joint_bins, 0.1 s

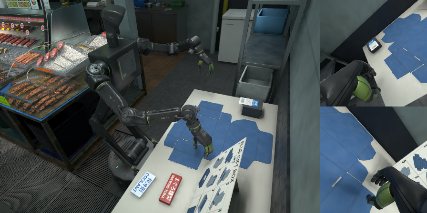R joints 58 17 -41 58 26 -76 19, 662 -212 77, -14 -14 -98, 99 1 -14, 39, tips 15 21 124, 21 74 125, 4 76 125, -12 78 122, -27 79 109. L joints 43 60 -25 110 59 -91 30, 483 346 210, -11 0 -99, -99 -1 11, 37, tips 15 -22 124, 21 -74 125, 4 -76 125, -12 -78 122, -27 -79 109. Torso joints 438. Base. Camera 849 -871 870, -42 68 -60, 88 48 -7

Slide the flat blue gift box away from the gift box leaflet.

128 128 128 128 128 128 128 119 128 128 128 128 128 128 128 128 128 128 128 128 128 128 128 130 115 124 116 117 130 124 119 128 128 128 128 128 128 128 128 128 128 128 128 128 128 128 128 128 128 128
